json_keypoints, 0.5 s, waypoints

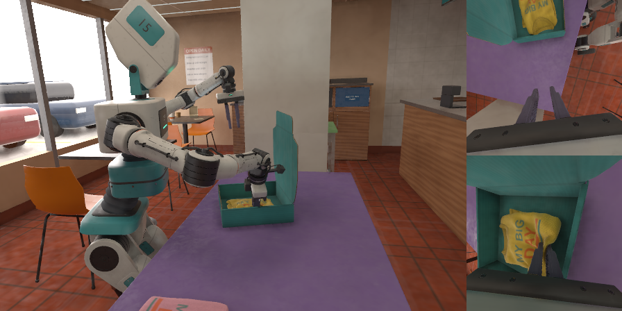R 474 -79 32, 0 44 -90, 2 -90 -44, 8. L 437 348 302, 10 0 -100, -99 -5 -10, 30. Base. Camera 321 -1222 529, 6 97 -23, 100 -8 -4
{"right": {"points": [474.4, -131.3, 139.7, 473.6, -66.3, 37.9, 474.1, -91.5, 25.6]}, "left": {"points": [425.3, 348.1, 421.8, 412.4, 346.8, 299.9, 462.1, 349.2, 304.8]}, "base": [0.0, 0.0, 0.000]}

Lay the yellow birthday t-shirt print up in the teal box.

{"right": {"points": [474.2, -135.2, 145.7, 473.2, -63.1, 47.4, 473.9, -102.7, 28.2]}, "left": {"points": [426.4, 349.0, 420.8, 413.0, 347.7, 298.9, 462.7, 350.0, 303.7]}, "base": [0.0, 0.1, 0.000]}
